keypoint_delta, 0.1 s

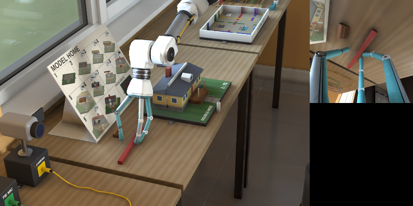R -101 930 1434, -12 91 -39, 95 0 -31, 34, tips 0 -49 199, 9 5 200, -9 5 200. Base. Camera 1750, -2 48 87, 100 4 0

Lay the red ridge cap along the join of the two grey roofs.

R500505500t500500500i500500500m500500500 B500500500
